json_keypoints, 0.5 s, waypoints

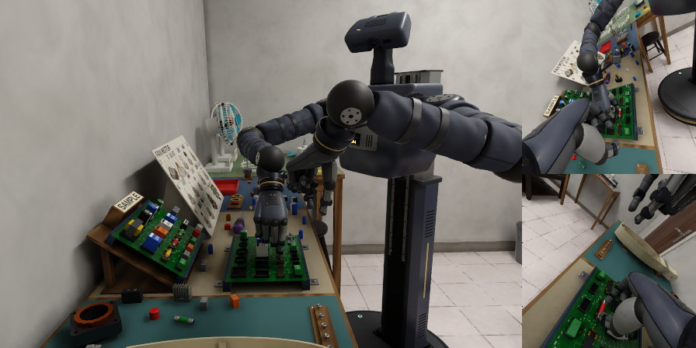R 521 155 52, 0 0 -100, 48 88 0, 9, tips 15 30 124, 16 64 126, 6 43 70, -10 40 62, -21 40 56. L 508 281 192, 0 0 -100, -1 100 0, 15, tips 14 -26 124, 15 -68 126, 6 -43 74, -10 -40 66, -21 -39 59. Base. Camera 906 815 401, -45 -87 -21, -88 47 -3
{"right": {"points": [520.3, 154.7, 172.2, 513.7, 142.0, 52.2, 527.7, 167.4, 52.2], "thumb": [15.2, 29.8, 123.8], "index": [15.5, 64.2, 125.5], "middle": [6.4, 43.4, 69.8], "ring": [-9.7, 39.9, 61.7], "little": [-21.1, 40.0, 56.1]}, "left": {"points": [508.2, 281.3, 311.6, 508.2, 298.6, 191.5, 508.4, 263.8, 191.6], "thumb": [14.2, -25.6, 123.9], "index": [15.3, -67.5, 125.7], "middle": [6.5, -43.1, 74.4], "ring": [-9.8, -40.2, 65.9], "little": [-20.9, -39.5, 59.3]}, "base": [0.0, 0.0, 0.000]}

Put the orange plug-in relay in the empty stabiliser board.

{"right": {"points": [479.3, 79.6, 183.9, 473.9, 61.3, 64.0, 483.5, 97.4, 63.9], "thumb": [15.2, 23.8, 124.8], "index": [14.6, 69.9, 125.4], "middle": [6.5, 43.5, 73.7], "ring": [-9.7, 39.9, 65.0], "little": [-21.2, 40.0, 58.8]}, "left": {"points": [508.1, 280.9, 312.5, 508.1, 298.3, 192.5, 508.3, 263.4, 192.5], "thumb": [14.3, -25.5, 123.9], "index": [15.2, -66.4, 125.6], "middle": [6.4, -43.3, 74.2], "ring": [-9.9, -40.8, 65.1], "little": [-20.8, -39.6, 58.8]}}
